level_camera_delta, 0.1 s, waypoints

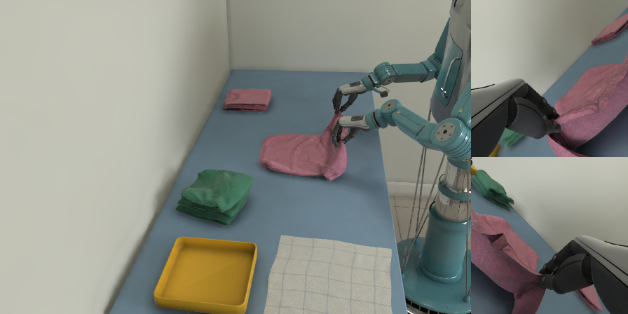R 374 837 1721, -37 93 1, -93 -37 2, 0, tips 16 41 125, 22 53 127, 4 45 124. L 328 837 1465, -35 93 12, 88 37 -31, 0, tips 14 -39 125, 22 -48 125, 4 -49 126. Base. Camera 966, -2 52 86, 100 4 0

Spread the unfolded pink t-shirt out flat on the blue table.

R530540490500502494501t504535481i496474487m502492494 L530540490498498496501t506464481i495524487m501512493 B500499500
